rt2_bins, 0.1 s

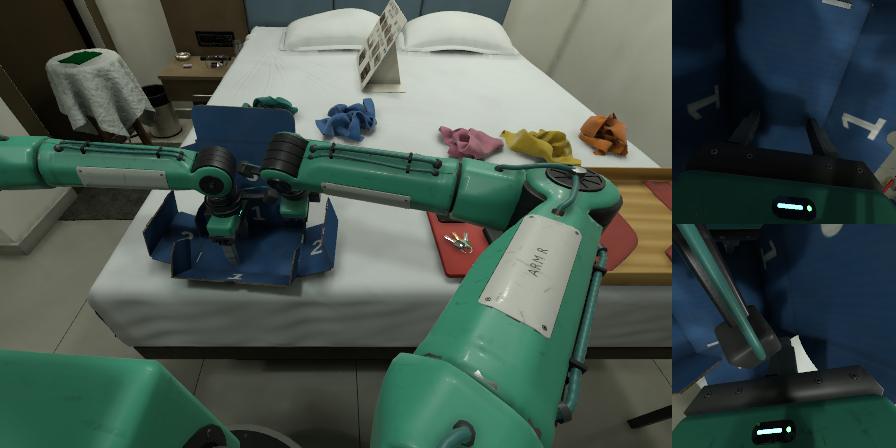R 600 -140 793, 46 0 -89, 89 -1 46, 0. L 543 3 715, 0 -1 -100, -100 1 0, 69. Base. Camera 99 -236 1262, 70 3 -72, 6 -100 2

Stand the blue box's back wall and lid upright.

0 127 128 128 128 126 128 255 128 128 128 128 128 128 95 128 128 128
